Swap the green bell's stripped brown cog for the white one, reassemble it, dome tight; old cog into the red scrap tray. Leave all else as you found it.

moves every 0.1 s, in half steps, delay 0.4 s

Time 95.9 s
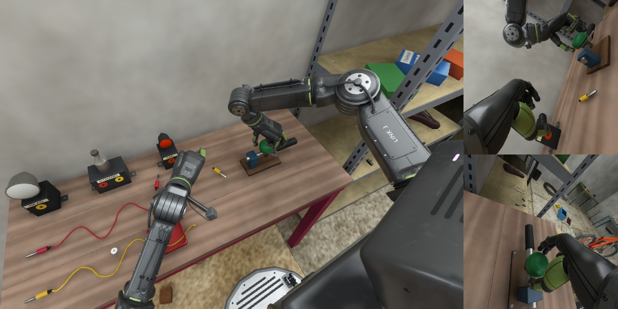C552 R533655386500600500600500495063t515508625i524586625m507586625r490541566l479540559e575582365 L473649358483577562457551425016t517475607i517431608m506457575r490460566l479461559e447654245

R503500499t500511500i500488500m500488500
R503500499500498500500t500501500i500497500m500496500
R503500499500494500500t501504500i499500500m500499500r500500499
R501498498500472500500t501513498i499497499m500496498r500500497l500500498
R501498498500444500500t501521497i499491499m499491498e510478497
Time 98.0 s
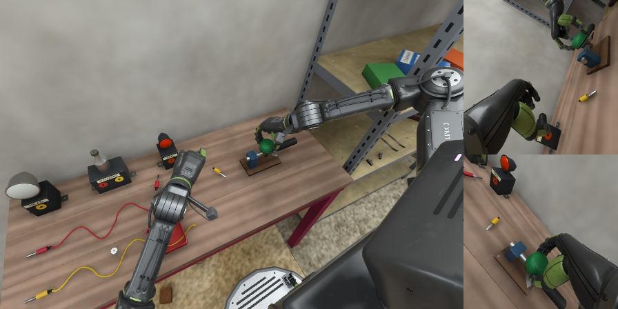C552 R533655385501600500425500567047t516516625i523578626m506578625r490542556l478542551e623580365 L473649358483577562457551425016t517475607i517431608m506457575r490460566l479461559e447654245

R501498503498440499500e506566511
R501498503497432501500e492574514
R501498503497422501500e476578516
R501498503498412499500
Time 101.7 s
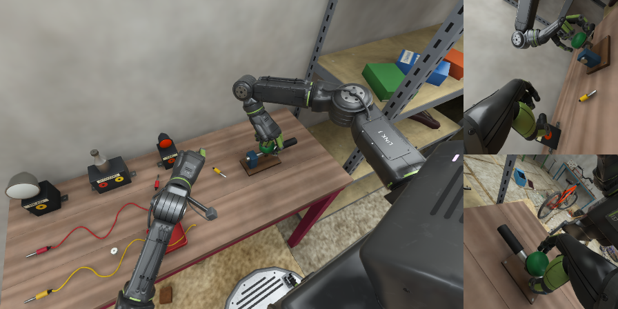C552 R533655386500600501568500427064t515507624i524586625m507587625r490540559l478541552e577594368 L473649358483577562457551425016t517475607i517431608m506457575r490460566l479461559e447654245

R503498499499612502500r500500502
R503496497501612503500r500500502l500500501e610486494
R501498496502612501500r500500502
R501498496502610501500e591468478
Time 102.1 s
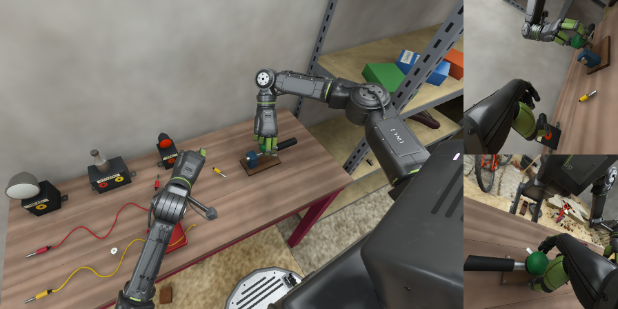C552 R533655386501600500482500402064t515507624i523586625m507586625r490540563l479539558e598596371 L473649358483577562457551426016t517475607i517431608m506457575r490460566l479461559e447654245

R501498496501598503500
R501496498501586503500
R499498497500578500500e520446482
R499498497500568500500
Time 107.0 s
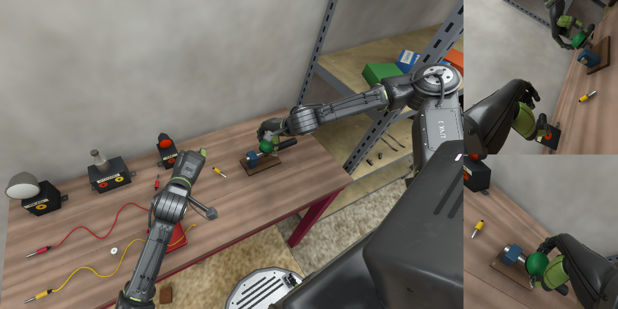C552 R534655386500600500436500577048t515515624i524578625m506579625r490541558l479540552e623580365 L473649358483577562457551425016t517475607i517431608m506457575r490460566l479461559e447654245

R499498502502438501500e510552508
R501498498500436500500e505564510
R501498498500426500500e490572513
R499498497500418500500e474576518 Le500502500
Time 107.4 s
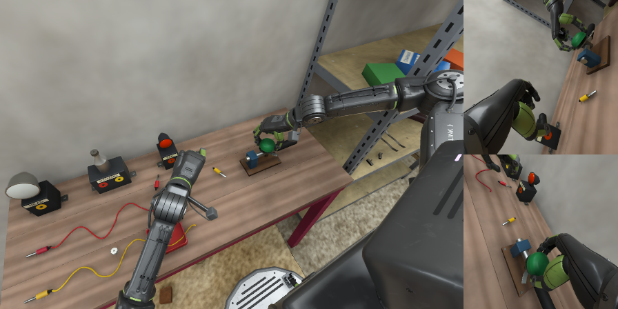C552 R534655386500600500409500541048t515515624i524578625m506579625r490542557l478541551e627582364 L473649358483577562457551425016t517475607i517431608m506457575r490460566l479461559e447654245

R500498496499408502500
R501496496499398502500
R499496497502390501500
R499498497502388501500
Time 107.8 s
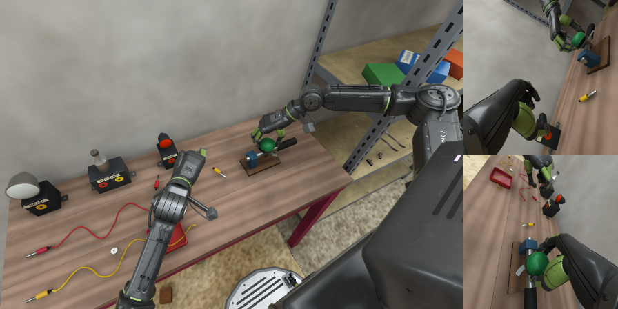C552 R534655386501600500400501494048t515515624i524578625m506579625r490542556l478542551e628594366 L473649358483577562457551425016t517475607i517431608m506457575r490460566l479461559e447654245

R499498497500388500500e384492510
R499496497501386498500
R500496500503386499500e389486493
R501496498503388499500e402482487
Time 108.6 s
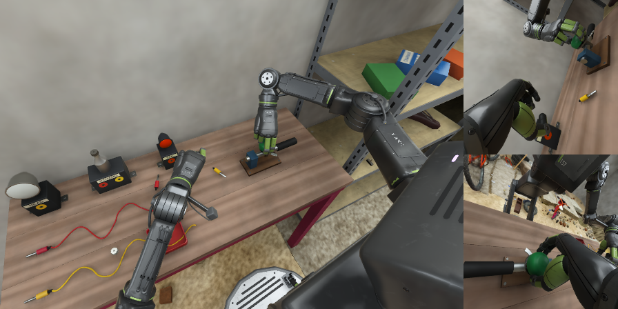C552 R533655386499600499505499400048t515515624i524578625m506579625r490542556l478542551e590603371 L473649358483577562457551425016t517475607i517431608m506457575r490460566l479461559e447654245

R502494501501440498500
R504496500501470498500
R503498499500492500500
hold
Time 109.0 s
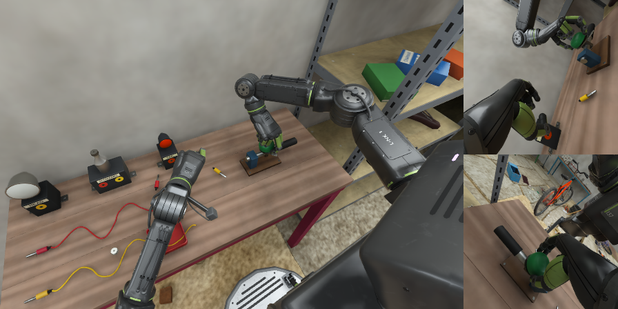C552 R533654386499600500580501440048t515515624i524578625m506579625r490542556l478542551e576592367 L473649358483577562457551425016t517475607i517431608m506457575r490460566l479461559e447654245

hold
R501490498
R501482498
R503472499e498476495
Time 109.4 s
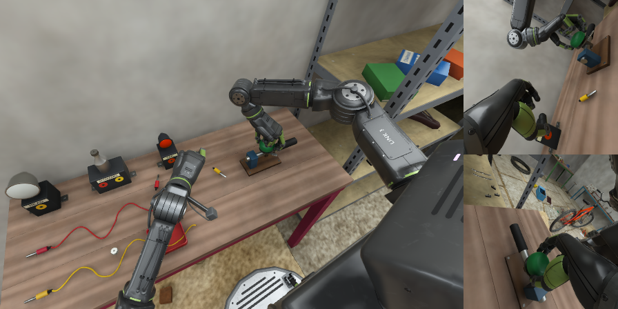C552 R534654386500600500591500458048t515515624i524578625m506579625r490542556l478542551e576592367 L473649358483577562457551425016t517475607i517431608m506457575r490460566l479461559e447654245

R503468497500502500500e497466492
R502472490500510500500e498476495
R504482478500522500500
R509492461500542500500
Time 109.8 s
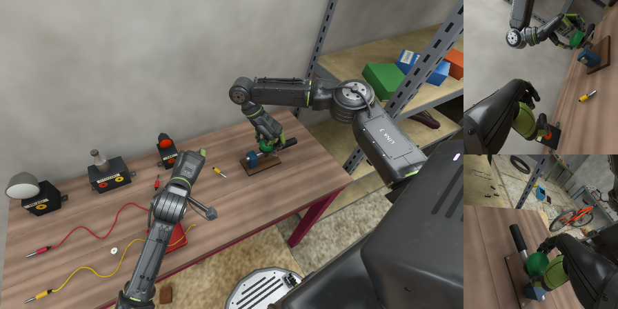C552 R533652386500600500590500457048t515515624i524578625m506579625r490542556l478542551e576591367 L473649358483577562457551425016t517475607i517431608m506457575r490460566l479461559e447654245

R509496444500562500500e541498510
R513508428500578500500e557500514
R514522420500588500500e576504515
R514542422499594502500e585514514
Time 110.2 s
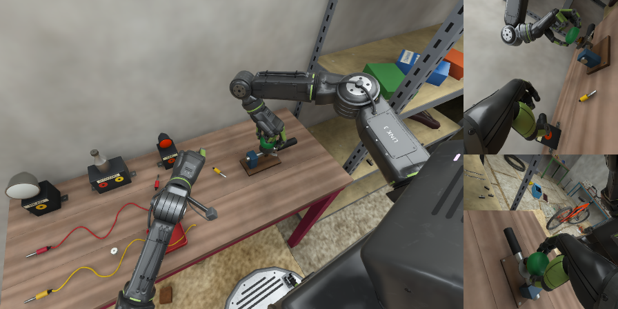C552 R534647383500600500585500447048t515515624i524578625m506579625r490542556l478542551e579586367 L473649358483577562457551426016t517475607i517431608m506457575r490460566l479461559e447654245

R510556431499596502500e586522510
R509570445497594501500e581526506
R507576460497588501500
R505572476499572502500
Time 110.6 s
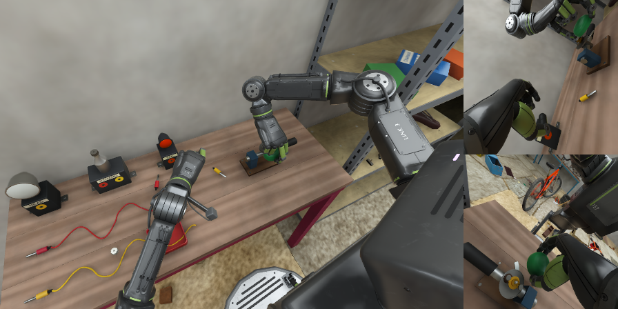C552 R536650368500600501542501409048t515515624i524578625m506579625r490542556l478542551e593586370 L473649358483577562457551426016t517475607i517431608m506457575r490460566l479461559e447654245

R503562486499554502500
R503542493499530502500
R501522496500514500500
R501508498
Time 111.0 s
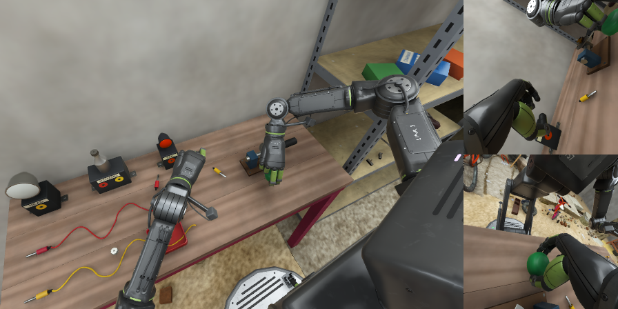C552 R537663358500600500484500401048t515515624i524578625m506579625r490542556l478542551e606590371 L473649358483577562457551426016t517475607i517431608m506457575r490460566l479461559e447654245

hold
hold
R501498498
R501500498
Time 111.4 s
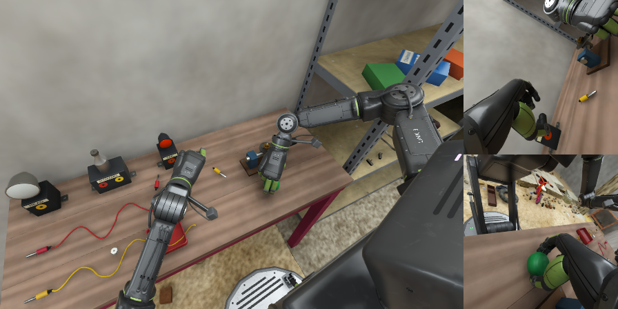C552 R538673356500600500459500409048t515515624i524578625m506579625r490542556l478542551e612595371 L473649358483577562457551425016t517475607i517431608m506457575r490460566l479461559e447654245

R501502498
R501506498
R501508498e496498500
R501510498
R500508500
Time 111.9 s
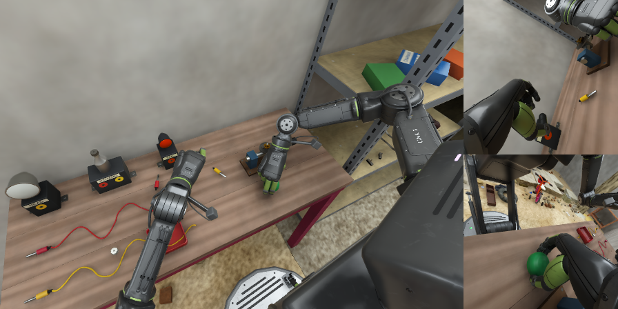C552 R538674356500600500458500409048t515515624i524578625m506579625r490542556l478542551e612596371 L473649358483577562457551425016t517475607i517431608m506457575r490460566l479461559e447654245

R501508498
R501508498
R501510498
R501498498t500522496i498488498m501489498r500501499
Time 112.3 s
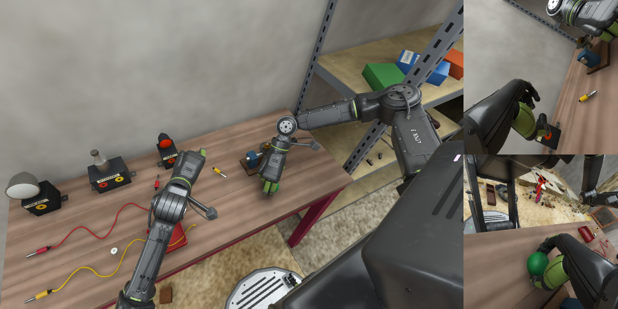C552 R538676356500600500458500409048t515515624i524578625m506579625r490542556l478542551e611596371 L473649358483577562457551425016t517475607i517431608m506457575r490460566l479461559e447654245

hold
hold
hold
hold
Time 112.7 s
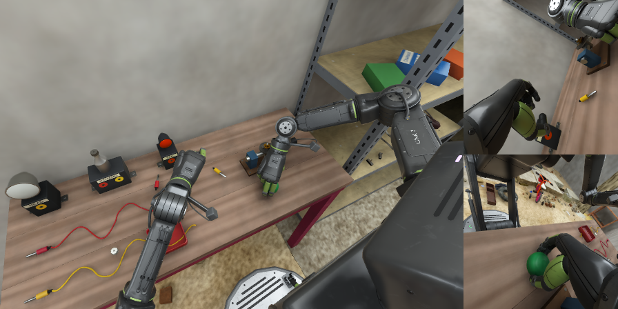C552 R538677356500600500458500409048t515515624i524578625m506578625r490542556l478542551e610596371 L473649358483576562457551426016t517475607i517431608m506457575r490460566l479461559e447654245

hold
Rt501512498i499494499m500494499
Rt500501500i500499500m500499500
Rt500498500i500502500m500502500
Rt500497500i500504500m500504500
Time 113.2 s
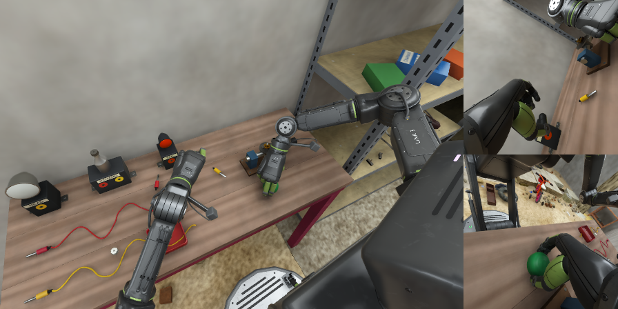C552 R538677356500600500458500409048t514515624i523578625m507579625r490543556l478542551e611597371 L473649358483577562457551425016t517475607i517431608m506457575r490460566l479461559e447654245

Rt501492500i500510500m500509500r500499502l500499501
Rt501491500i500509500m499511500r500498504l500498504
Rt501494500m499511500r500498507l501497504
Rl501499505
R501494498m499504500
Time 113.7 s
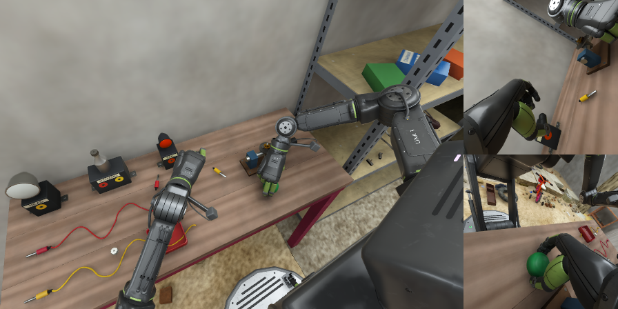C552 R538677356500600500458500409054t513512624i523581625m507581625r490543556l478542551e611597371 L473649358483577562457551425016t517475607i517431608m506457575r490460566l479461559e447654245

R501488498r500500502l500500502
R501478498m500497500r500500502l500500502
R501468498m501496500r500500502
R501466498502504501500m501496500r500500502l501500502
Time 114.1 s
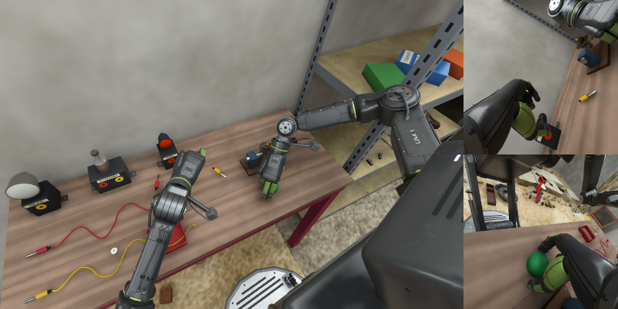C552 R538677356500600500458500409071t514505624i523589625m506592625r490541562l478539555e611597371 L473649358483577562457551425016t517475607i517431608m506457575r490460566l479461559e447654245

R502472501502514501500
R502474501500528500500e526480493
R500466504500546500500m500499500e541474488
R500454506500564500500e559478482
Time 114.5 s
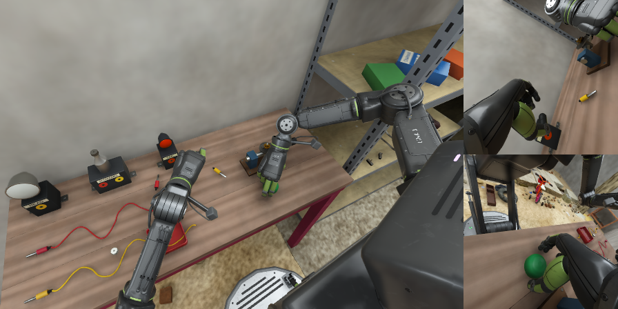C552 R538673356500600500458500409070t514504624i523589625m506591625r490541564l478539558e612595371 L473649358483577562457551425016t517475607i517431608m506457575r490460566l479461559e447654245

R499444513500578500500
R499442519500584500500
R497442525500586500500e547462473
R495448528499584502500e529456475
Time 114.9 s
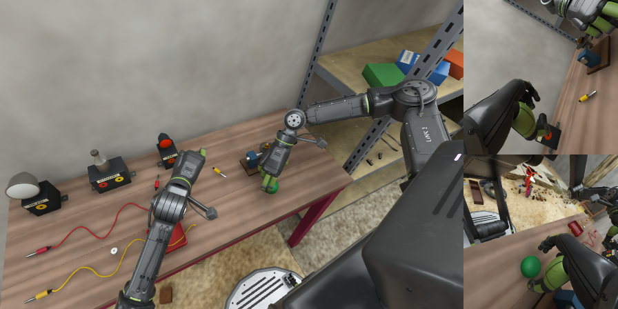C552 R538667357500600501441500419069t514504624i523589625m507589625r490541566l479539559e618591369 L473649358483577562457551425016t517475607i517431608m506457575r490460566l479461559e447654245

R496456533499578502500
R496464533498572499500e501448481
R494470536498572499500e497476492
R493472540500572500500e497504503
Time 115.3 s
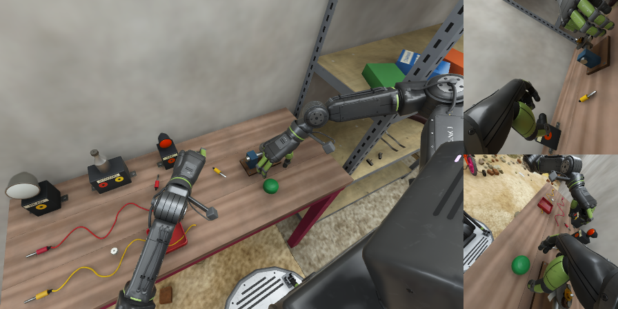C552 R537654362500600501403500474069t514504624i523589625m507589625r490541566l479539559e631581362 L473649358483577562457551425016t517475607i517431608m506457575r490460566l479461559e447654245

R494476547500576500500e493524512
R494482554500582500500e474518518
R493488555500582500500
R492494548502574501500
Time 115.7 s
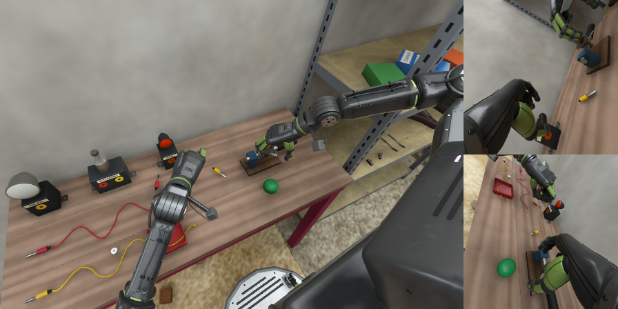C552 R536647369500600500402500521069t514504624i523589625m507589625r490541566l479539559e632574360 L473649358483577562457551425016t517475607i517431608m506457575r490460566l479461559e447654245

R495500535503558499500
R498502523501540498500
R500502511500522500500
R501500503500510500500
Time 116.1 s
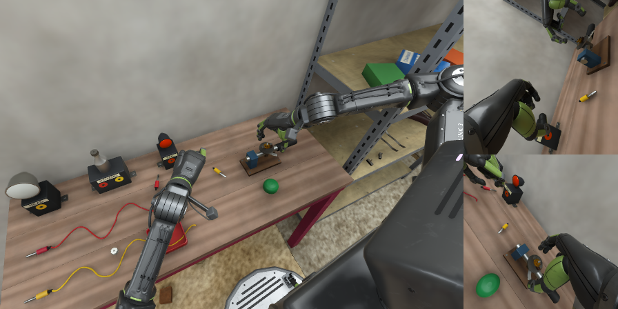C552 R535644380500600500430500571069t514504624i523589625m507589625r490541566l479539559e627577363 L473649358483577562457551425016t517475607i517431608m506457575r490460566l479461559e447654245

hold
hold
hold
Rt500499501i499503501m499495499
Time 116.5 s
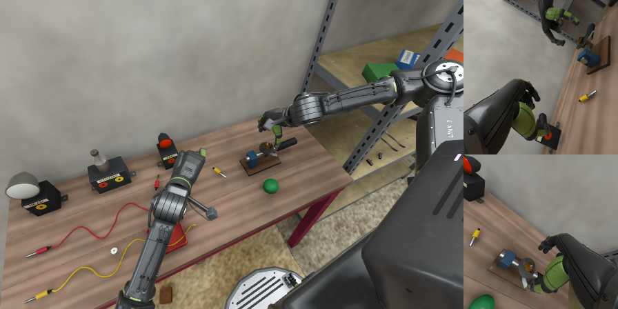C552 R534644386500600500456500590069t514504624i523589625m507589625r490541566l479539559e619576365 L473649358483577562457551425016t517475607i517431608m506457575r490460566l479461559e447654245

Rt501494501i497508501m498478491
Rt501488500i494513500m499459469
Rt500486498i493513498m500462455
Rt500490498m502479461
hold
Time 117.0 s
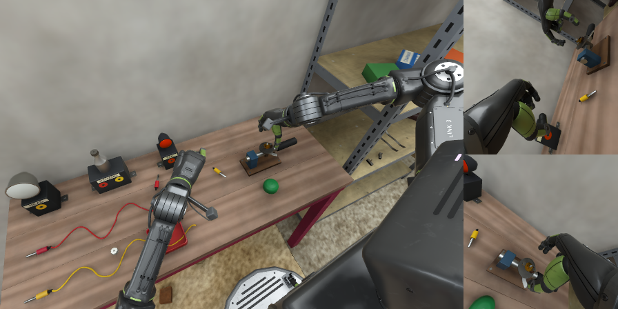C552 R534644386500600500457500590070t514504625i523591626m506586624r490541566l479539559e619576365 L473649358483577562457551425016t517475607i517431608m506457575r490460566l479461559e447654245

Rm500499493
Rt500499500
Rt500505501i500495501m500500499
R501502498t500511501i500488501
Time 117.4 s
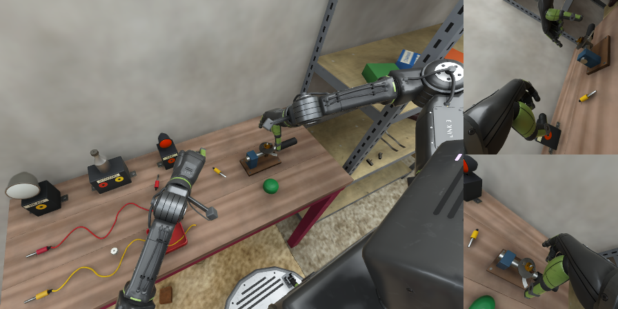C552 R534644386500600500457500590070t515489623i516605624m506544578r490541566l479539559e619576365 L473649358483577562457551425016t517475607i517431608m506457575r490460566l479461559e447654245

R501506498t500513501i500488500
R501510498t500512501i500492499
R501516498i500491489e497500501
R501520498t500503499i500488483
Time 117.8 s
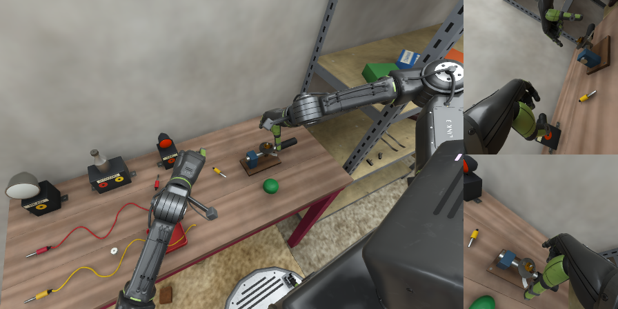C552 R534644386500600500457500590064t515492624i515598626m506544575r490541566l479539559e619576365 L473649358483577562457551425016t517475607i517431608m506457575r490460566l479461559e447654245

R501522498t500500497i501489484
R501526496t500503493i501491491
R501526496t500509487i500497498
R501522498t501511484i501495500
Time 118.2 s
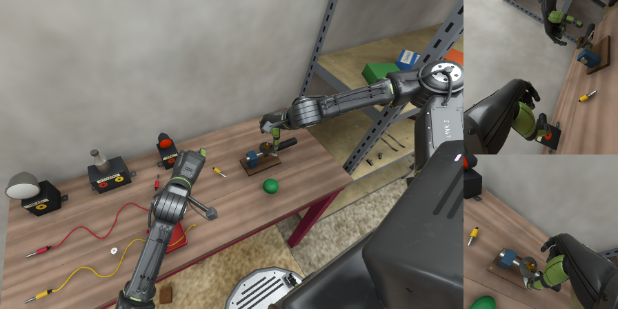C552 R534648386500600500457500590044t515505626i515584620m506544574r490541566l479539559e619576365 L473649358483577562457551425016t517475607i517431608m506457575r490460566l479461559e447654245

R501518498t501510487
R501512498t501509493
R501506498t499499501i500498499
R501502498t500503499i501493498m500500497r500500498l500500499
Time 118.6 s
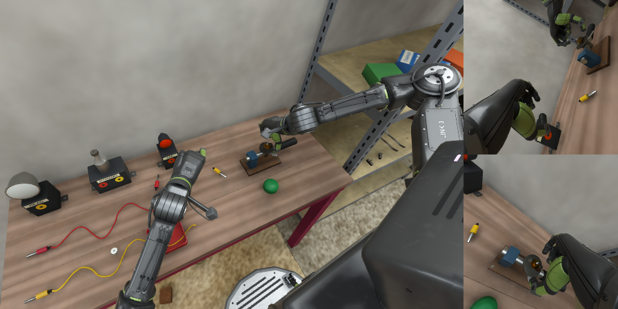C552 R534653386500600500457500590033t516511616i516574608m506544574r490541566l479539559e618579366 L473649358483577562457551425016t517475607i517431608m506457575r490460566l479461559e447654245

R501500498t501503499i500499500m500500499r500500501l500500501
Rt501504498i500498500r500499500l500500501
Rt500503500i499503501m500500502r500500501
Rt500501500
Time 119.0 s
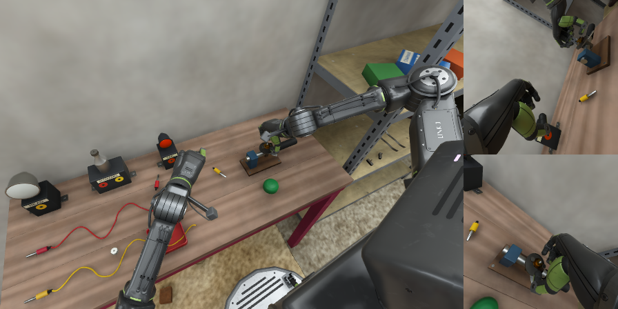C552 R534656386500600500457500590024t516519608i517571607m506544574r490541566l479539559e617581367 L473649358483577562457551425016t517475607i517431608m506457575r490460566l479461559e447654245

R499504502
R499508504500498500500i500501500
R499510502
R500508500
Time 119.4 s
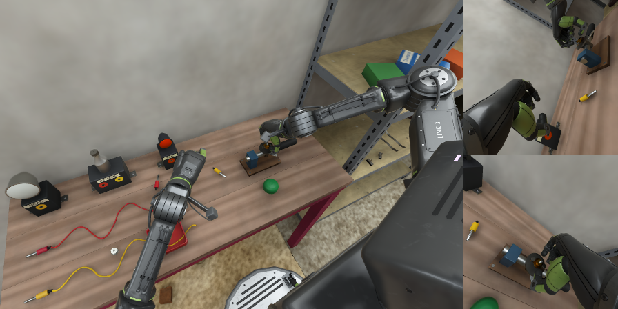C552 R534656386500600500457500590018t517523607i517569607m506544574r490540566l479539560e617581367 L473649358483577562457551425016t517475607i517431608m506457575r490460566l479461559e447654245

R501506498
R501504498
hold
hold
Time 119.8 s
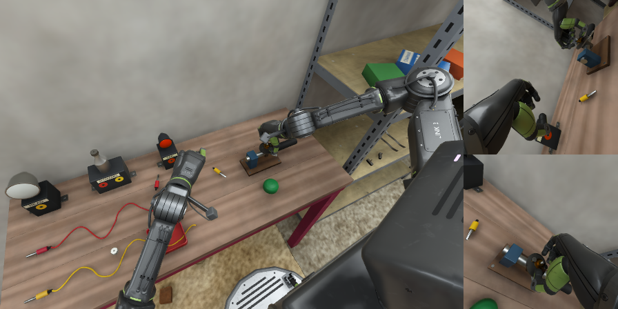C552 R534658386500600500456500590019t517523606i517570608m506544575r490540566l479539560e617582367 L473649358483577562457551425016t517475607i517431608m506457575r490460566l479461559e447654245

hold
Rt501505500i501495500
hold
Ri500495500
Rt500502500i500495500
Rt499497500i500495500
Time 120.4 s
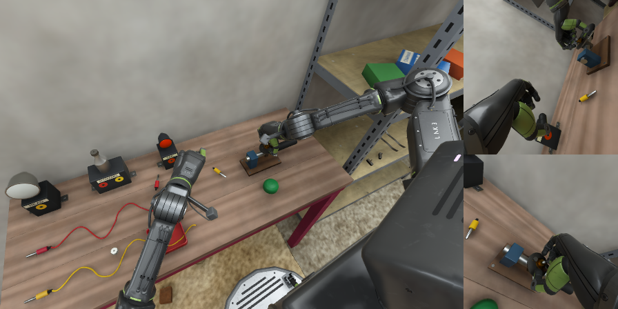C552 R534659386500600500456500590019t517523606i517570608m506544575r490540566l479539560e616583368 L473649358483577562457551425016t517475607i517431608m506457575r490460566l479461559e447654245

Ri500495500
Ri501495500
Ri501495500
Rt500501499i500499499
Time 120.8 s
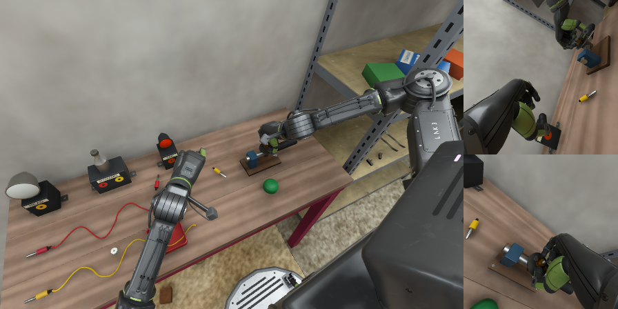C552 R534659386500600500456500590011t517527607i518564608m506544575r490540566l479539560e616583368 L473649358483577562457551425016t517475607i517431608m506457575r490460566l479461559e447654245

Rt500504499i500498498m500500498r500500499l500500499
Rt501506498i501496497m500500497r500500497l501500497
Rt501504499i501497498m500500497
Rt500501500i500498499m500500497r500500497
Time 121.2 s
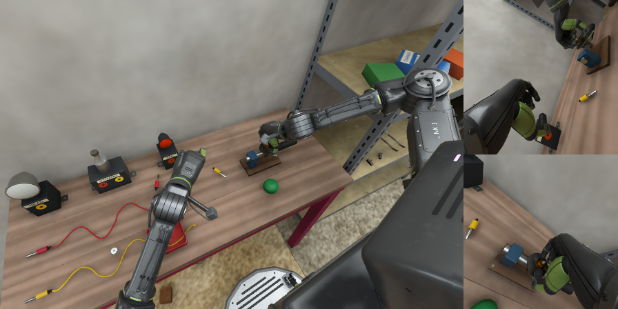C552 R533659387500600500456500590012t517524607i518560608m506544575r490540566l479539560e616583368 L473649358483577562457551425016t517475607i517431608m506457575r490460566l479461559e447654245

Ri500497499m500500497r500500497l500500498
Rm500500497l500500498
Rt500501499m500500497r500500497l500500498
Rm500500497r500501498l500501498
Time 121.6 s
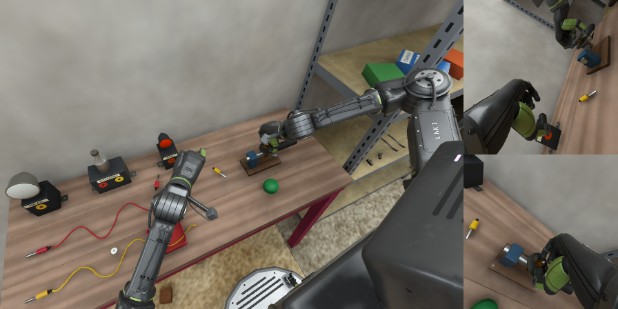C552 R534659386500600500456500590009t518528606i519560607m506544572r490540564l479539557e616582368 L473649358483577562457551425016t517475607i517431608m506457575r490460566l479461559e447654245

hold
R501496498
R501490498
R501484498m500500501
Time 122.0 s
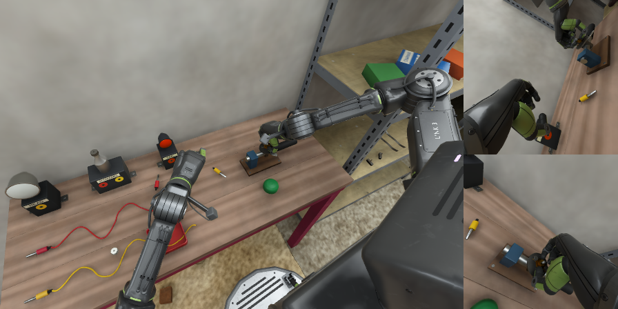C552 R533659386500600500456500590009t517527606i518559607m506544568r490540561l479539555e616582368 L473649358483577562457551425016t517475607i517431608m506457575r490460566l479461559e447654245

R501480498t500503499i501496498e501486496 L506496500498500499500
R501476498e504484495 L517496505496500499500
R501472498e504486495 L536496517491500496500
R502472501e504486495 L556494526484502496500
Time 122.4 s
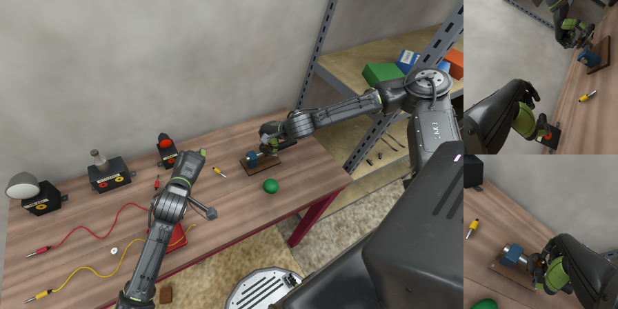C552 R534658386500600500456500590009t518528606i518559607m506544566r490541559l478540554e617582367 L473649358483577562457551425016t517475607i517431608m506457575r490460566l479461559e447654245

R506474502502498501500 L576492536481502495500
R514480503508492501500 L590492544477502493500
R528484507516484502500 L599492548473502492500
R547484512524474505500e583530481 L601490549473502492500
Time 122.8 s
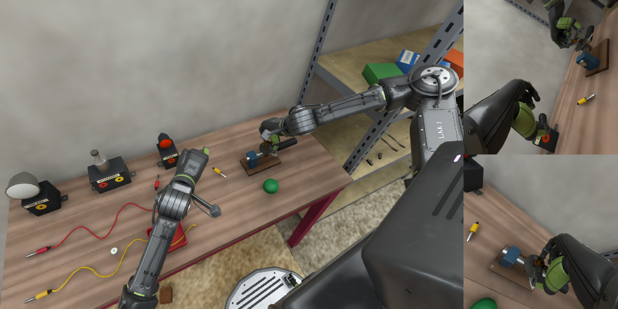C552 R534654386500600500456500590008t518528606i518560607m506544567r490541559l478540554e617580366 L477649360484579559458549424016t517475607i517431608m506457575r490460566l479461559e448654250

R566482518533464504500e611554469 L601492549473502492500e551460604
R581484523540458503500e629572450 L599494548473502492500e546448596
R587488526546456499500 L598498547473502492500e558450587
R589494526547456495500 L598504547474502490500e571456577
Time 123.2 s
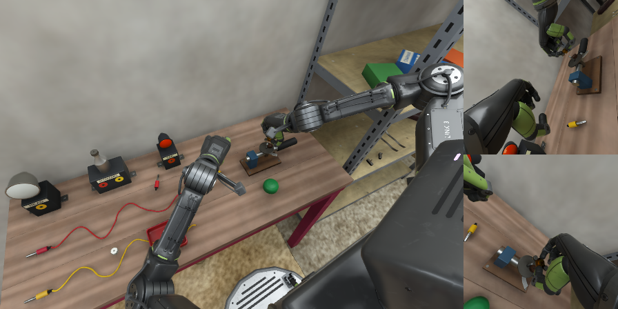C552 R536650388499600506451494587008t518529607i518560607m506544567r490541559l478540554e623578365 L495648369490589545459538417016t517475607i517431608m506457575r490460566l479461559e456653271

R582494526543460493500 L588506543476500490500e560446567
R575496523540466492500 L575510538480500492500e543440554
R559498519533474492500 L555512528483500493500e532450538
R539498511524482494500 L536510518490500494500e523468524
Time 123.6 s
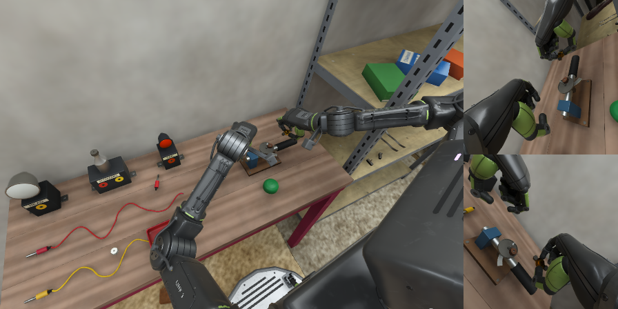C552 R555647395491593536426469560008t518529607i518560607m506544567r490541559l478540554e654595350 L520648380497597523459520411016t517475607i517431608m506457575r490460566l479461559e472641296

R519498505514490497500 L516506508495500496500e513484511
R506496500 L504502501
hold
Rt498502498
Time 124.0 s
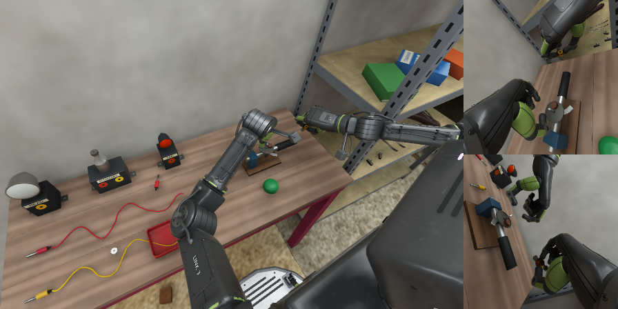C552 R569646401485581557413461532008t518529607i518560607m506544567r490541559l478540554e667604336 L535651387502600508459508409016t517475607i517431608m506457575r490460566l479461559e480630305

hold
hold
R499498497
R497498497
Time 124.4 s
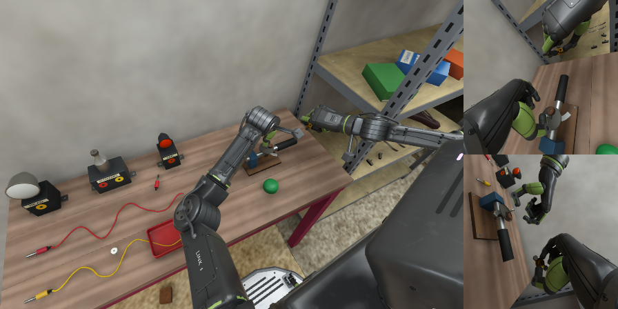C552 R571646402484578560412461527008t518529607i518560607m506544567r490541559l478540554e667605335 L537652388503600507459507409016t517475607i517431608m506457575r490460566l479461559e480630306

hold
hold
hold
hold
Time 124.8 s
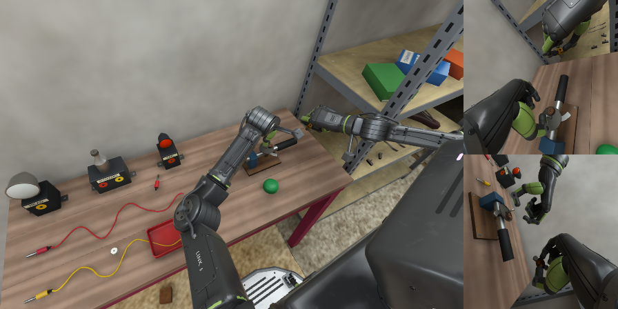C552 R571646402484578560412461528008t517529606i518560608m506544567r490541559l478540554e668605335 L537652388503600507459508409016t517475607i517431608m506457575r490460566l479461559e480630306

R499498497 L502502494e496494500
L505506493e493490502
L504506495e494492500
L504506495e496492500
L501506496e496492500
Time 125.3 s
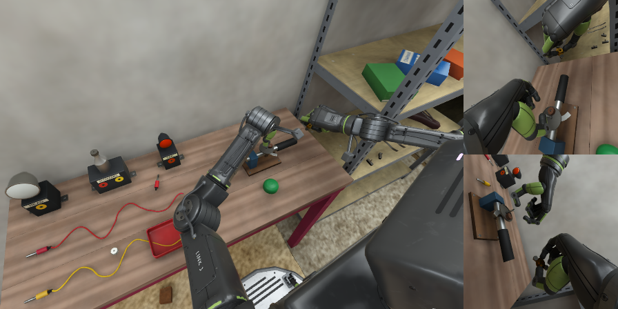C552 R571646402484578560412461528008t517529606i518560608m506544567r490541559l478540554e667605335 L537652388503600507459508409016t517475607i517431608m506457575r490460566l479461559e480630306

L500508496e494494500
L499510497e494494500
L499508497e496494500
L499508497e496492500
